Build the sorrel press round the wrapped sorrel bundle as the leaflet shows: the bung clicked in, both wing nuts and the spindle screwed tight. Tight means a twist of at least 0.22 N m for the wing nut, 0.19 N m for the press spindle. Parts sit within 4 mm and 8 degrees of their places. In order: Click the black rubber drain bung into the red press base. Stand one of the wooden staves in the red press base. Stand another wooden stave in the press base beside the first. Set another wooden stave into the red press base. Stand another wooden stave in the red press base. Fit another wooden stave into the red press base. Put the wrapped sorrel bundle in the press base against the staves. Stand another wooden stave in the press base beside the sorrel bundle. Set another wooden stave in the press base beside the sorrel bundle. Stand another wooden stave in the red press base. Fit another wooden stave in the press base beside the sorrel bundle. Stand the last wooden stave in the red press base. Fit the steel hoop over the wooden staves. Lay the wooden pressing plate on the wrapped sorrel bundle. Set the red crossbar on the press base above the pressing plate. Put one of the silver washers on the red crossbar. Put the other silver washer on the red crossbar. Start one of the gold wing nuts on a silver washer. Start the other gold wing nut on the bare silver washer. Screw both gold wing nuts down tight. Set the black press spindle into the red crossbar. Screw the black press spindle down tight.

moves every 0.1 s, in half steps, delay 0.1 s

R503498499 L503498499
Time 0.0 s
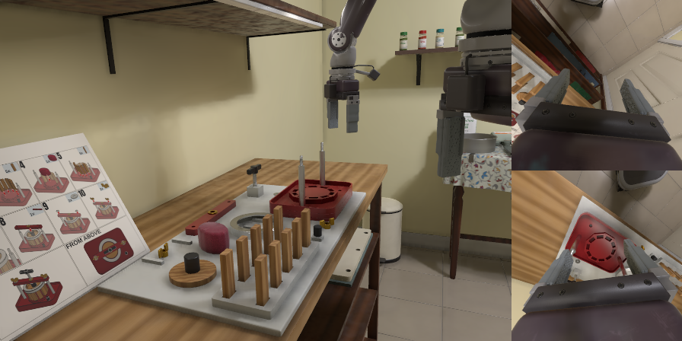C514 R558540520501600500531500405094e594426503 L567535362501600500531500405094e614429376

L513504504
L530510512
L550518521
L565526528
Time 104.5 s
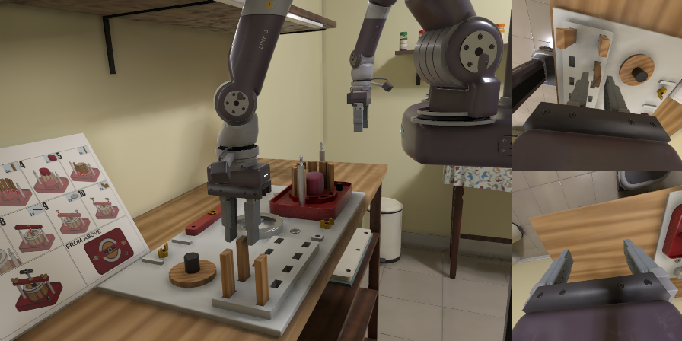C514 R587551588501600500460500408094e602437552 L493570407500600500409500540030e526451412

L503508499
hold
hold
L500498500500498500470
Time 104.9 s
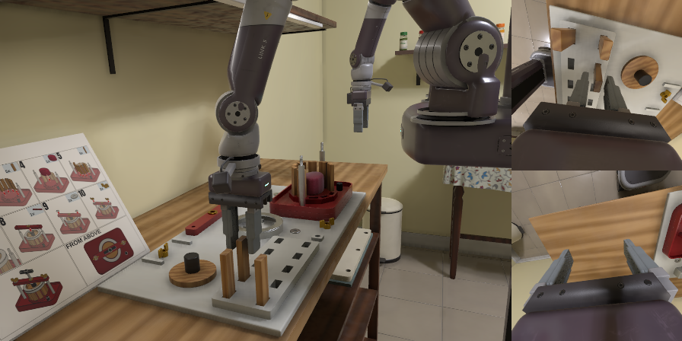C514 R587551588501600500460500408094e603437552 L494573407500600500409500540030e525453412

hold
hold
hold
L503494499
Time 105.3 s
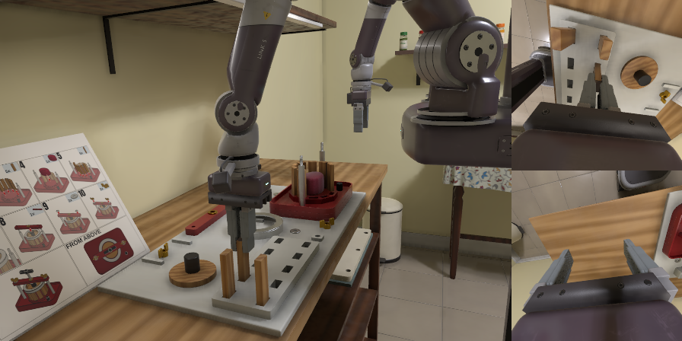C514 R587551588501600500460500408094e602437552 L493573408500600500408500540011e525453412

L503476499
L504460501
L510464514
L519474532
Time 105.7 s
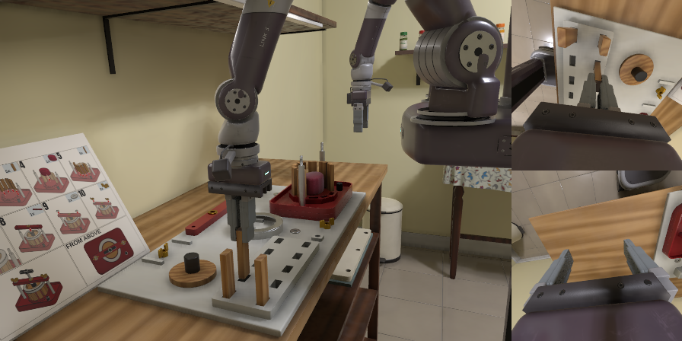C514 R587551588501600500460500408094e602437552 L494567408500600500408500540011e527450412

L531482554
L541486574
L549488588
L554490593
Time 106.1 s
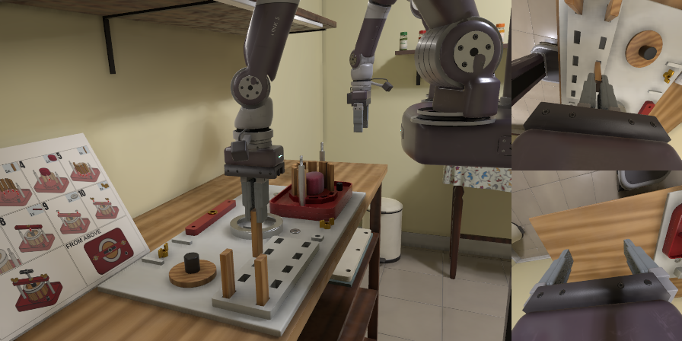C514 R587551589501600500460500408094e602437552 L502563424500600499408500539011e533443423

L555492594503502499500
L555492596
L553492595
L554494593
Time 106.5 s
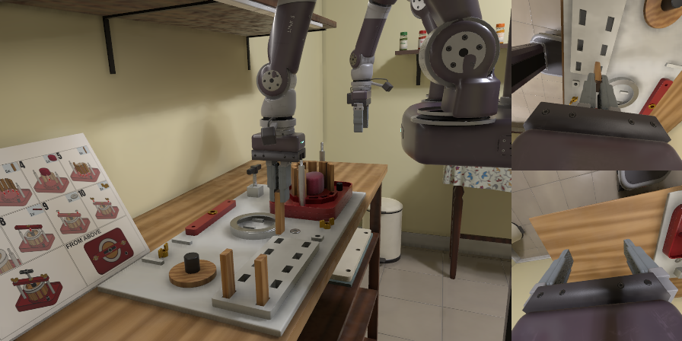C514 R587551589501600500460500408094e602437552 L512562442499600498408500540011e538441432

L555494594
L555492596
L555492596
L555492596
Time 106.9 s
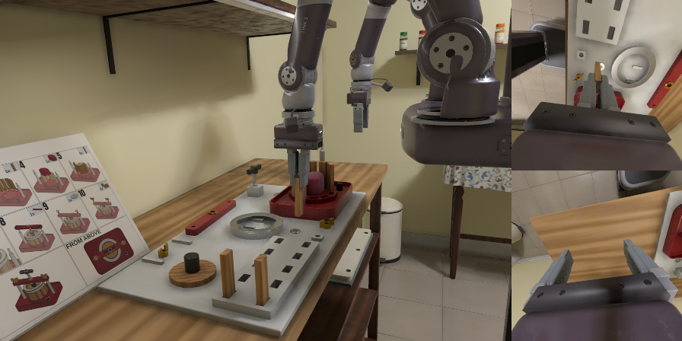C514 R587551589501600500460500408094e602437552 L524560462499600498408500540011e546439445

L555492596
L555492594
L554492593
L554492593
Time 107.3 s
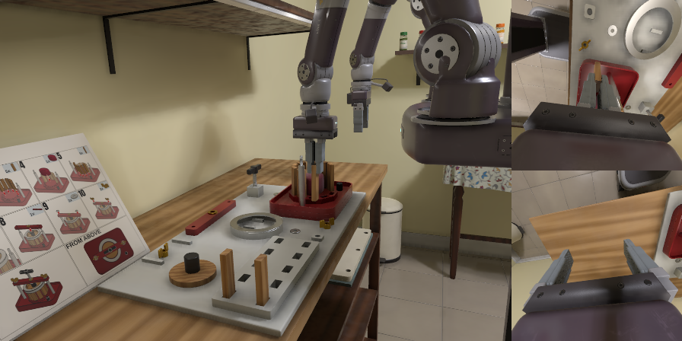C514 R587551589501600500460500408094e602437552 L535559483499600498408500540011e554440457

L552492591
L550496586
L540502570
L530508550503502499500
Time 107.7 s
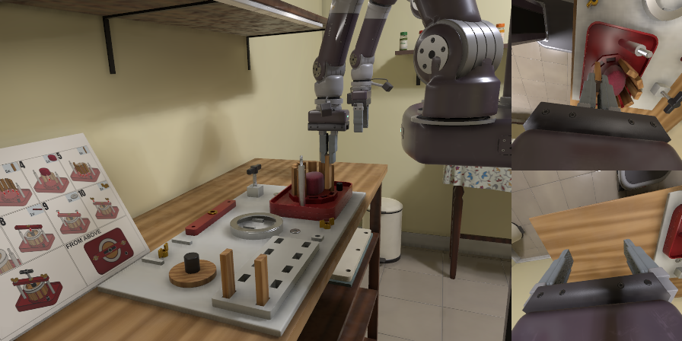C514 R587551589501600500460500408094e602437552 L546558502499600498408500540011e562442466

L515518526
L504524506503500499500
L501516498
L501504498
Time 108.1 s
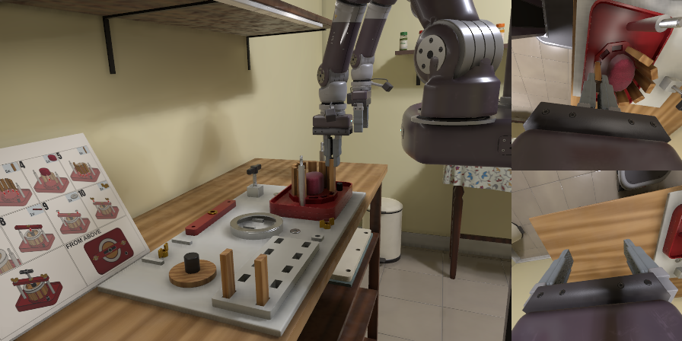C514 R587551589501600500460500408094e602437552 L549562507500600499409500541011e563446472

hold
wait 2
L501500498
hold
hold
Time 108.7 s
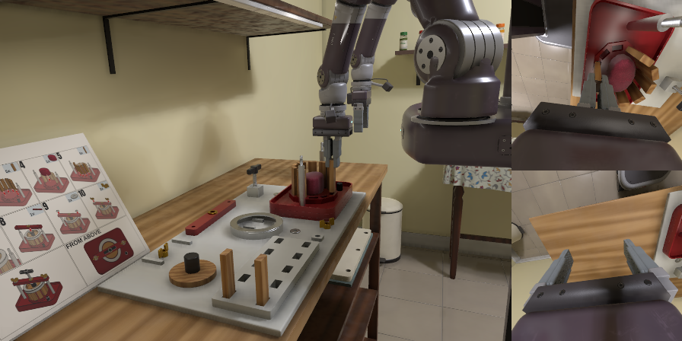C514 R587551589501600499460500408094e602437552 L549563507500600499409500541011e563447472

hold
hold
hold
L501498496
hold
L499498496
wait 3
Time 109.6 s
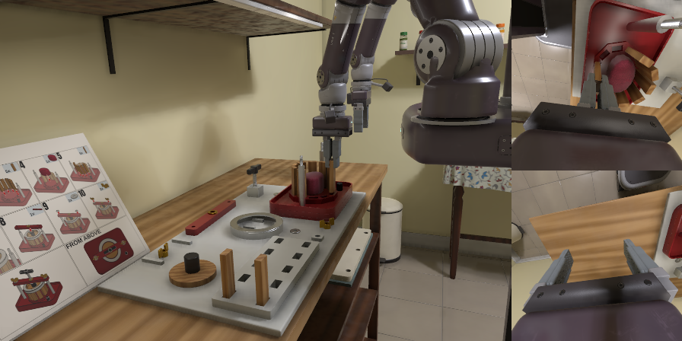C514 R587551589501600499460500408094e602437552 L549563507500600499409500541011e563447472

L500500500
L497502501
L497506501
L498508499
L501508498
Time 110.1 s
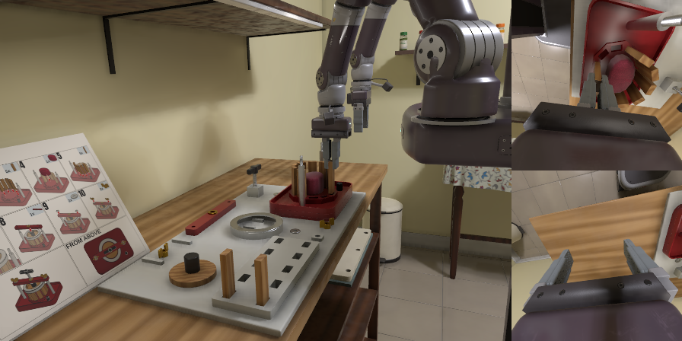C514 R587551589501600499460500408094e602437552 L548564508500600499409500541011e562448473

L501508496
L501510496
L501514496
L499510497
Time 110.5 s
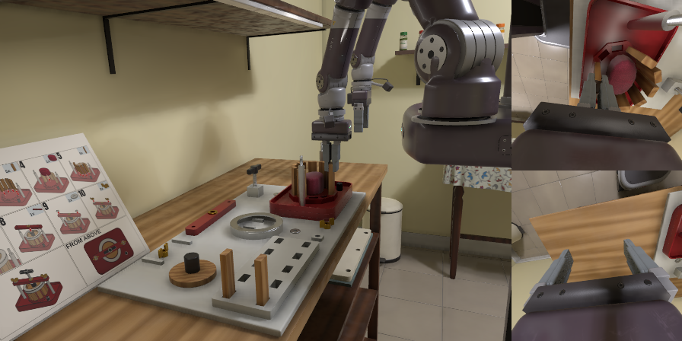C514 R587551589501600499460500408094e602437552 L548566508500600500409500541011e562449473

L499508496
L501508496
L501508496
L501510496
